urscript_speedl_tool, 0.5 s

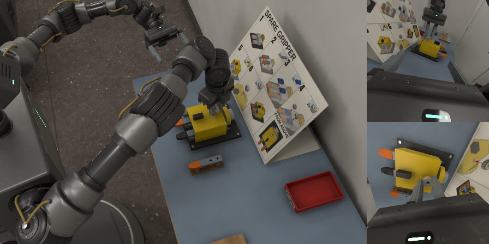R 52 1088 758, 0 100 0, 73 0 69, 24. L -82 1068 985, 51 12 -85, -85 -5 -52, 110. Base. Camera 1190, -4 84 55, 100 5 0

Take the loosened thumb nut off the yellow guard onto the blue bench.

speedl(in_tool([-0.104, -0.030, -0.075, 0.00, -0.01, 1.04]), a=5) # right
rq_move(255) # right
speedl(in_tool([0.000, 0.000, 0.000, 0.00, 0.00, 0.00]), a=5) # left
rq_move(0) # left
set_base([0.000, 0.000, 0.000])
